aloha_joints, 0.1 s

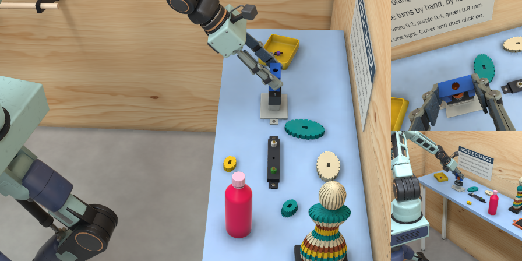R joints -84 52 -54 104 -106 -12 -27, 566 387 825, 66 15 -73, 23 -97 1, 53. Torso joints 237. Base. Camera 797 -709 1723, -26 67 -69, 95 32 -5
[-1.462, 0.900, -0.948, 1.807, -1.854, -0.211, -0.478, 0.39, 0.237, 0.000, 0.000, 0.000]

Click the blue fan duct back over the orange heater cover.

[-1.451, 0.923, -0.938, 1.791, -1.846, -0.218, -0.462, 0.32, 0.237, 0.000, 0.000, 0.000]
